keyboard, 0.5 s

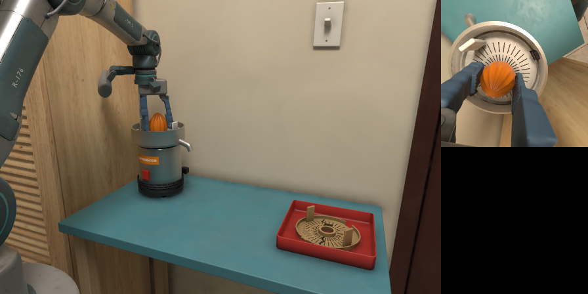R -221 228 992, 0 100 0, -97 0 -26, 56. Camera 439, 0 28 96, 100 0 0

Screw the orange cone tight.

> w1 e3 z10
